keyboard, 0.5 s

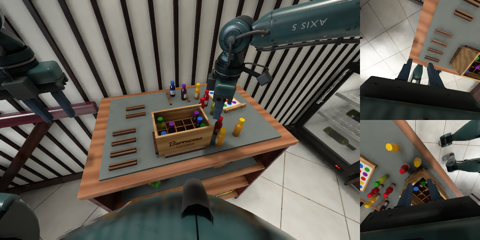R 118 284 325, 0 100 0, -26 0 -97, 37. L -307 234 253, 0 100 0, 94 0 34, 40. Base. Head 5 45. Camera 467, 0 71 71, 100 0 0

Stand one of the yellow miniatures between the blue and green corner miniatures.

R> d33 f24 s6 q13 z3
